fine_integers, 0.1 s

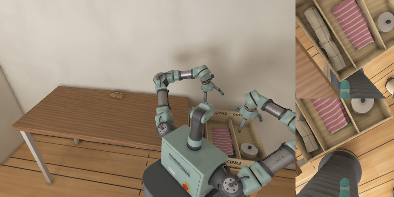R 467 -12 1132, 40 17 -90, -22 -94 -28, 142, tips 0 -82 147, 71 41 147, -71 41 147. L 512 285 1133, 43 -9 -90, 62 -70 37, 142, tips 0 82 147, 71 -41 147, -71 -41 146. Base. Camera -508 -388 1880, 47 68 -55, 81 -58 -2
46728,-1204,113225,-28256,3998,-5542,14210,0,-8191,14661,7077,4094,14695,-7148,4140,14662,51200,28454,113273,26268,10707,5448,14210,0,8179,14689,7073,-4115,14693,-7138,-4092,14601,0,0,0

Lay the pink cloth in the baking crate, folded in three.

46755,-1434,113397,-28270,4022,-5537,14176,0,-8200,14613,7036,4066,14620,-7135,4145,14669,51063,28487,113484,26311,10705,5489,14210,0,8170,14693,7060,-4120,14701,-7135,-4079,14608,0,2,-1
